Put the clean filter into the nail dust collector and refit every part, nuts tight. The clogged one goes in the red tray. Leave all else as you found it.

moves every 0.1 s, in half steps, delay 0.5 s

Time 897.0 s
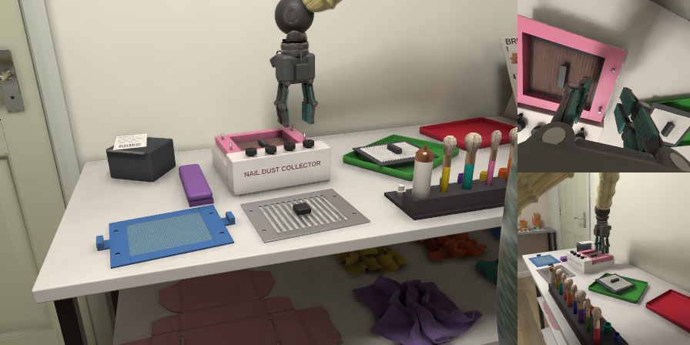C522 R519567507500600500595500530050e618448479

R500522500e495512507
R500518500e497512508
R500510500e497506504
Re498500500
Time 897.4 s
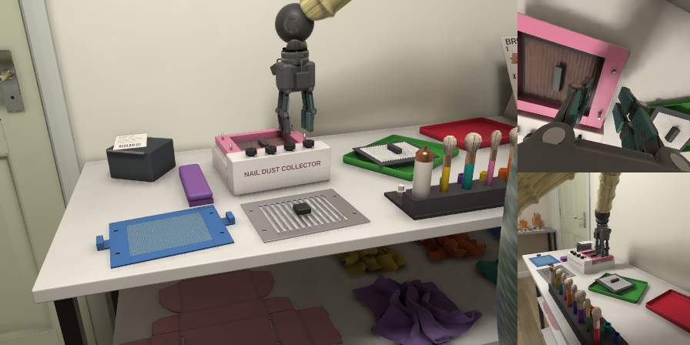C522 R519575507500600500595500530045e615450480

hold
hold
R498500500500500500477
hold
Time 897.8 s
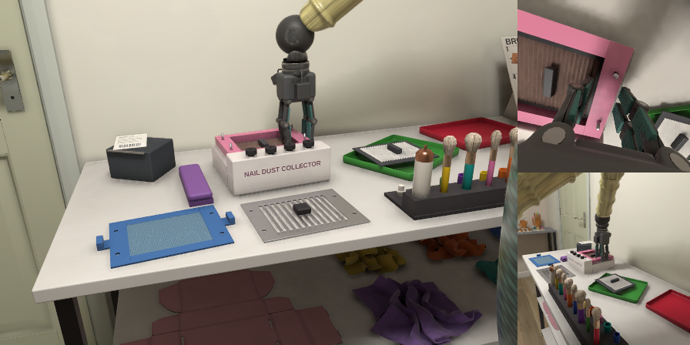C522 R519578507500600500595500530045e614452482

hold
hold
hold
hold
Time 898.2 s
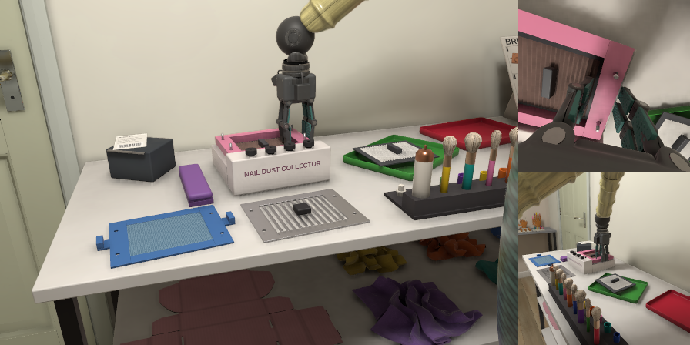C522 R519578507500600500595500530042e614452481

R502500498
R500496498
R500492500
R498488500
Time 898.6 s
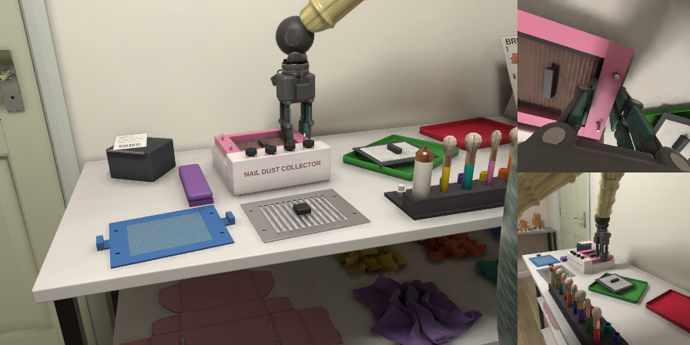C522 R519578507500600500595500530031e614452481

R498486500
R500488498
R500488498
R500488500
R500486500
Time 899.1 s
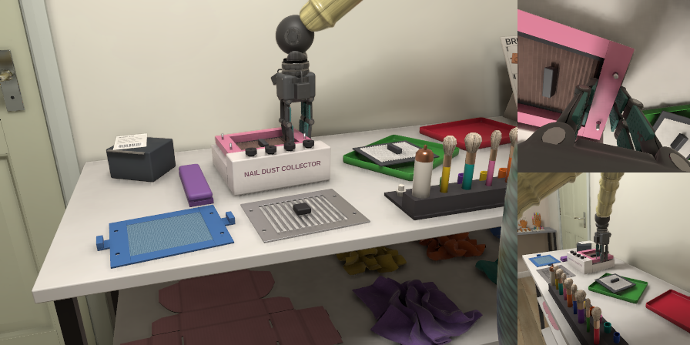C522 R519577507500600500595500530031e614451481

R500486498
R498488498e508500501
R498488500
R500488500
